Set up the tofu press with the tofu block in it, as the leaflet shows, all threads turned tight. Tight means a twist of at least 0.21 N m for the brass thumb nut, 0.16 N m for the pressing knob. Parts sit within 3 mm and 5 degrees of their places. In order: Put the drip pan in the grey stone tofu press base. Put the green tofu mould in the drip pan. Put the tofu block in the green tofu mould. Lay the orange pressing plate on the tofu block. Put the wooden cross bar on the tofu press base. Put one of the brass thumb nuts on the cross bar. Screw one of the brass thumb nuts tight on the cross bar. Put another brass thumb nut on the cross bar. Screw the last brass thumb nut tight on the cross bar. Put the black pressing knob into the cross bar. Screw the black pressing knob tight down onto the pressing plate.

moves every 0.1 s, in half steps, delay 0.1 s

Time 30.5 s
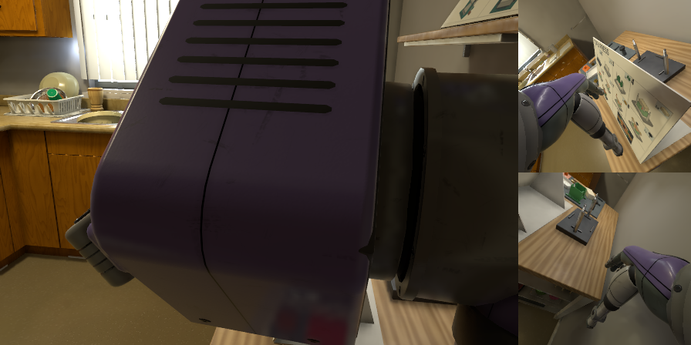C516 R610588374500600500527500596096t515488623i521606624m504606625r487607622e606594300 L519563419500600500474500403096t515512623i521394624m504394625r487393622e456555365

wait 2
B499502499
B499505498
B498507497
B498509496
B497511496
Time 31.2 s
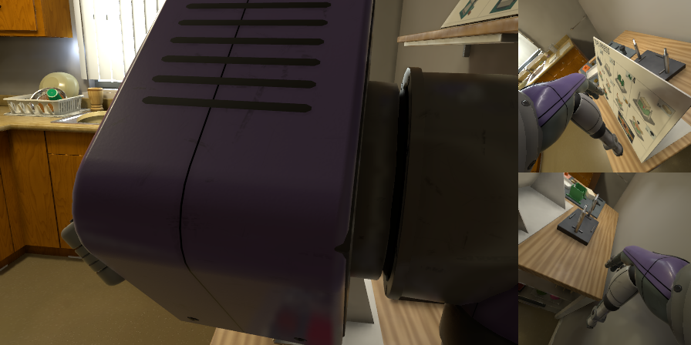C516 R608588373500600500528500596096t515488623i521606624m504606625r487607622e603594299 L517563419500600500473500404096t515512623i521394624m504394625r487393622e454555366

B497513495
B496515494
B496517492
B495519492
B495521491
